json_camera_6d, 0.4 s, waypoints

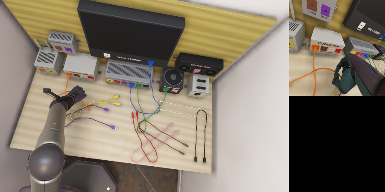R -388 -6 1086, -27 18 95, 57 -76 31, 0, tips 18 36 106, 19 50 108, 6 45 62, -10 43 56, -22 42 51. Base. Camera 1158, 11 -31 -94
{"arm": {"position": [-0.388, -0.006, 1.086], "rotation": [-0.773, -0.626, -0.101, 0.574, -0.758, 0.310], "gripper": 0.000, "thumb": [0.018, 0.036, 0.106], "index": [0.019, 0.050, 0.108], "middle": [0.006, 0.045, 0.062], "ring": [-0.010, 0.043, 0.056], "little": [-0.022, 0.042, 0.051]}, "base": [0.000, 0.000, 0.000]}

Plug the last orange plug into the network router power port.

{"arm": {"position": [-0.425, 0.012, 1.010], "rotation": [-0.651, -0.758, -0.041, 0.718, -0.632, 0.290], "gripper": 0.000, "thumb": [0.020, 0.051, 0.099], "index": [0.022, 0.037, 0.099], "middle": [0.006, 0.045, 0.063], "ring": [-0.010, 0.043, 0.056], "little": [-0.022, 0.042, 0.051]}, "base": [0.000, 0.000, 0.000]}
